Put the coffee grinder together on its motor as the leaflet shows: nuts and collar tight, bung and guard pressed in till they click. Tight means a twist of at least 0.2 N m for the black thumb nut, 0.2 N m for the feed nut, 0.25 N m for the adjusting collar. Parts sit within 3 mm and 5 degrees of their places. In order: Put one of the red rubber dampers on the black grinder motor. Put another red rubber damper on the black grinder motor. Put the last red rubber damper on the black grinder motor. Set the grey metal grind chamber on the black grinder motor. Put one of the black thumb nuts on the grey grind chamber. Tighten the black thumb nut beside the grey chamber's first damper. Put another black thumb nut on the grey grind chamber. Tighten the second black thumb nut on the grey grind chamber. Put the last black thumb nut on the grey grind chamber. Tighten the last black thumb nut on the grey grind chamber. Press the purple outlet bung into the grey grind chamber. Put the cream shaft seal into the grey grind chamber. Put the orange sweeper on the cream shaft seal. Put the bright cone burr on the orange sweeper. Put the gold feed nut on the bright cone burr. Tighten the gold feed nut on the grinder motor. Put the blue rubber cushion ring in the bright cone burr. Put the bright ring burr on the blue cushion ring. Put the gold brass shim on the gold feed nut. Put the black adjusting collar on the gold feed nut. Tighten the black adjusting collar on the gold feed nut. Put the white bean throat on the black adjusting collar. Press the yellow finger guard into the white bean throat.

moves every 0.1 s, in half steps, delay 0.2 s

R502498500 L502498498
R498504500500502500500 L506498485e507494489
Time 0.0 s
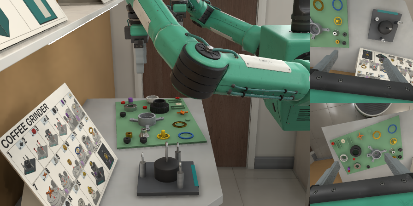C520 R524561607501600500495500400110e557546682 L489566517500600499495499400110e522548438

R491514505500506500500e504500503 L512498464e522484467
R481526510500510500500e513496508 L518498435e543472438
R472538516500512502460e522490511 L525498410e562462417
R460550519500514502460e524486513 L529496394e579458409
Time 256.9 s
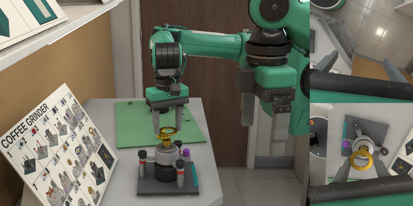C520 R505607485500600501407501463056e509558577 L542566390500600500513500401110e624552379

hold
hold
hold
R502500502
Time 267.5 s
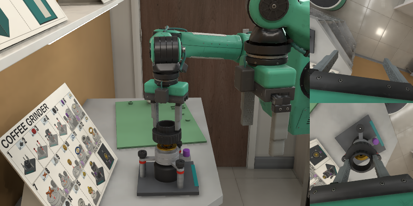C520 R505602484500600500592500462053e509559576 L542566390500600500513500401110e624552379

R502498504
R502498506
hold
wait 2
R502500500
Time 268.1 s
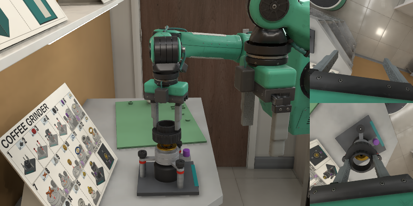C520 R505602485500600500592500462053e509559576 L542566390500600500513500401110e624552379

R502502498
R502506498
R502508502
R502508502
R502508504
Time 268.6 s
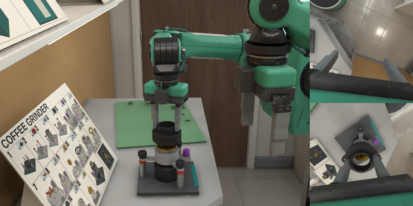C520 R505603484500600501592500462053e509560576 L542566390500600500513500401110e624552379

R502508502
R502508502
R502508502
R502508502
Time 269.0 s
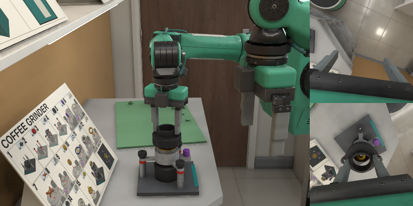C520 R505605484500600501592500462053e509561576 L542566390500600500513500401110e624552379

R502508502
R502508502
R502508504
R502508504
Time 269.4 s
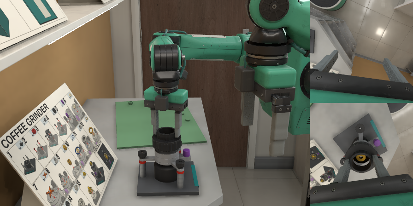C520 R505608484500600501592500462053e509562576 L542566390500600500513500401110e624552379

R502508502
R504508502
R504508502
R502508502
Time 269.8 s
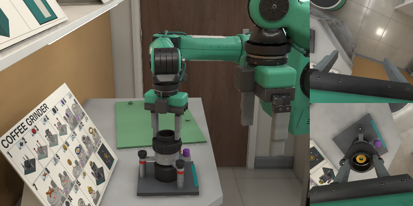C520 R505610484500600500592500462053e509563576 L542566390500600500513500401110e624552379

R502506502
hold
hold
R502500502498548500500
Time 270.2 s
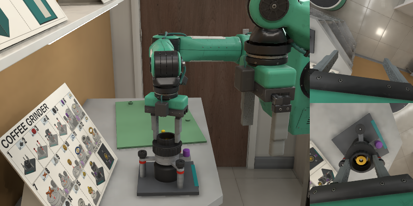C520 R505611484500600501592500462053e509564576 L542566390500600500513500401110e624552379

R502500500498594500500
R502500500498618500500
R502500500498620500500
R502502502498620500500
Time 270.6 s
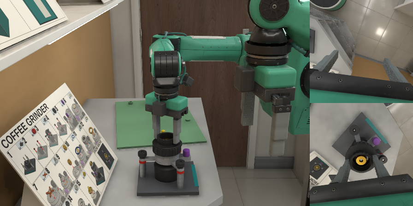C520 R505611484500600501568500427053e509563576 L542566390500600500513500401110e624552379

R502502502498620500500
R502502502498620500500
R502502502498618500500
R502502502498618502500
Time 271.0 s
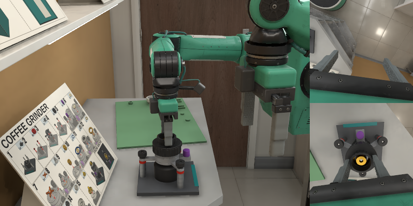C520 R505611484501600501489501401053e509562576 L542566390500600500513500401110e624552379

R502502502498618502500
R502502502498620502500
R502502502498618502500
R502502502500620502500
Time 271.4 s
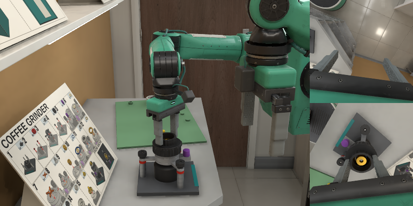C520 R505611484501600501418501443053e509561577 L542566390500600500513500401110e624552379

R502502504500620502500
R502502504500620502500
R504502504500620502500
R504502504500620500500e502486496
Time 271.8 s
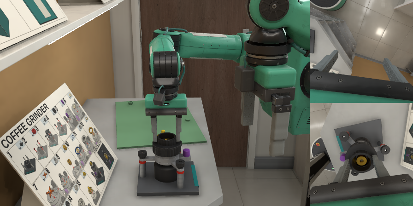C520 R504611484501600500403501525053e509559577 L542566390500600500513500401110e624552379

R504502504500618500500
R504502504500618500500
R504502502500618500500
R504502502500618500500
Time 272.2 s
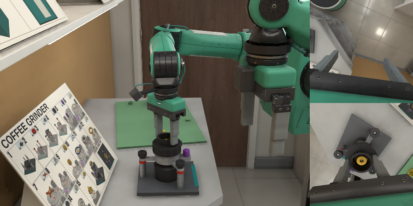C520 R504612484501600500456500590053e509556577 L542566390500600500513500401110e624552379

R504502502500620500500
R504502502500620500500
R504502502500620500500
R504504502500618500500
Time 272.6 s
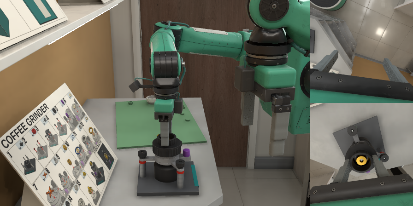C520 R504612484500600500539500592053e510552577 L542566390500600500513500401110e624552379

R504504502500612500500
R504504502500572500500
R504502502500528500500
hold
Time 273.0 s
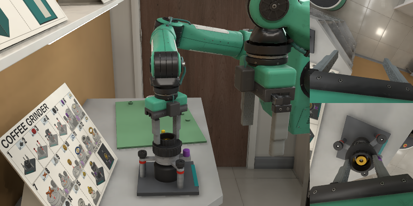C520 R504612484500600500593500536053e511549577 L542566390500600500513500401110e624552379

hold
R504502502500448500515
R504502502500400500509
R502498502500376500500
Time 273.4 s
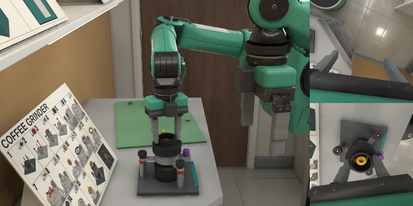C520 R504612484500600500594500533055e511550577 L542566390500600500513500401110e624552379

R500498502500376500500
R502498502500376500500
R502498502500376500500
R502498502500376500500
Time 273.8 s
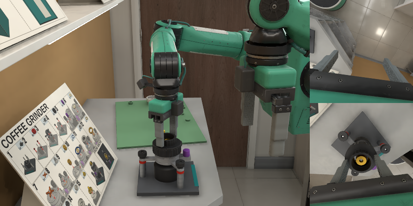C520 R505612484501600500536500593062e510554577 L542566390500600500513500401110e624552379

R502498502500376502500
R502498502498376502500
R502498504500376500500
R502498504500376500500
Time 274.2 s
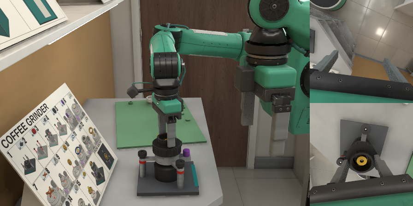C520 R505612484500600500449500586062e509557577 L542566390500600500513500401110e624552379

R502498502500376500500
R502498502500376500500
R502498502500376500500
R502498502500376500500
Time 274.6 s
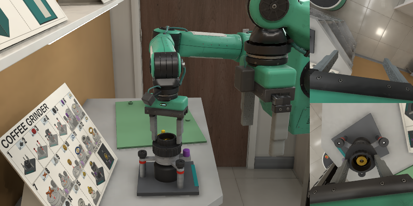C520 R504612484501600500401501515062e509559577 L542566390500600500513500401110e624552379

R502498502500378500500
R502498502500376500500
R502498502498376500500
R502498502498376500500
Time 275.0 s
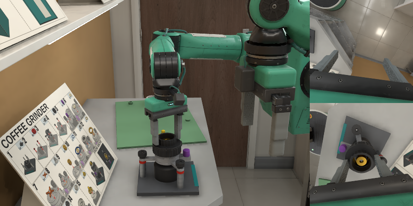C520 R505612484501600501426501433062e509561577 L542566390500600500513500401110e624552379

R502498502500376502500
R504498502500376502500
R504498502500376500500
R502498504500376500500
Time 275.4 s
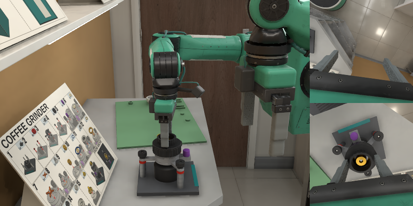C520 R505612484500600500506500400062e509563577 L542566390500600500513500401110e624552379

R500498502500392502460
R502498502500476502460
R502498502500566500460
R502498502500614500490
